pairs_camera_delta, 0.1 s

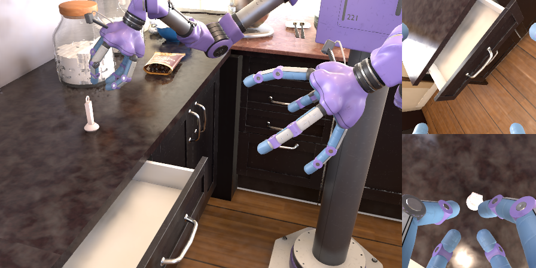R -288 -162 1227, -52 79 34, 45 -8 89, 41, tips 0 -31 179, 30 0 179, 0 30 179, -30 0 179. L 166 -20 861, -70 44 57, 42 -39 82, 195, tips 0 110 179, 110 0 179, 0 -110 179, -110 0 179. Camera 1555, 0 -86 -51

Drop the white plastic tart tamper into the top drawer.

R: position x=-19 y=+25 z=+21 grip=+24 thumb thumb_x=+0 thumb_y=-12 thumb_z=+0 index index_x=+13 index_y=+0 index_z=+0 middle middle_x=+0 middle_y=+12 middle_z=+0 ring ring_x=-12 ring_y=+0 ring_z=+0 | L: position x=+0 y=+0 z=+0
